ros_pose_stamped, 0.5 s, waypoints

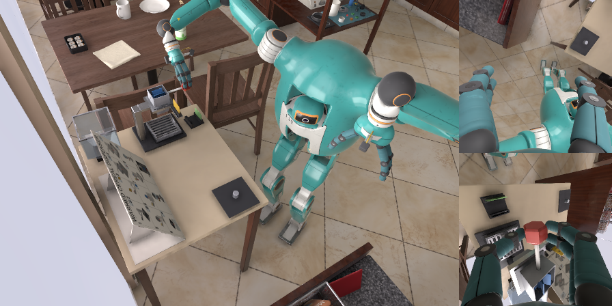R 291 -483 224, 21 63 -75, 26 70 66, 30, tips 0 -24 145, 12 24 146, -12 24 146. L 392 283 482, 0 0 -100, 6 -100 0, 126, tips 0 75 145, 12 -74 147, -12 -74 147. Base. Camera 1039 362 1167, -49 -39 -78, -66 75 4
right_pose: {position: {x: 0.2906, y: -0.4831, z: 0.2236}, orientation: {x: 0.161, y: 0.921, z: 0.352, w: 0.051}}
right_gripper: {position: 0.0305}
right_thumb: {thumb_x: 0.0000, thumb_y: -0.0241, thumb_z: 0.1448}
right_index: {index_x: 0.0115, index_y: 0.0235, index_z: 0.1459}
right_middle: {middle_x: -0.0115, middle_y: 0.0236, middle_z: 0.1459}
left_pose: {position: {x: 0.3924, y: 0.2826, z: 0.4824}, orientation: {x: -1.000, y: -0.029, z: -0.001, w: 0.000}}
left_gripper: {position: 0.1261}
left_thumb: {thumb_x: 0.0000, thumb_y: 0.0751, thumb_z: 0.1454}
left_index: {index_x: 0.0115, index_y: -0.0741, index_z: 0.1465}
left_middle: {middle_x: -0.0115, middle_y: -0.0741, middle_z: 0.1465}
base: {forward: 0.0000, left: 0.0000, turn_left: 0.000}

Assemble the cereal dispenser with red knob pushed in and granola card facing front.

right_pose: {position: {x: 0.3027, y: -0.4877, z: 0.2236}, orientation: {x: 0.161, y: 0.922, z: 0.348, w: 0.051}}
right_gripper: {position: 0.0155}
right_thumb: {thumb_x: 0.0000, thumb_y: -0.0088, thumb_z: 0.1396}
right_index: {index_x: 0.0115, index_y: 0.0121, index_z: 0.1430}
right_middle: {middle_x: -0.0115, middle_y: 0.0122, middle_z: 0.1429}
left_pose: {position: {x: 0.3924, y: 0.2827, z: 0.4824}, orientation: {x: -1.000, y: -0.029, z: -0.001, w: 0.000}}
base: {forward: 0.0000, left: 0.0001, turn_left: 0.000}
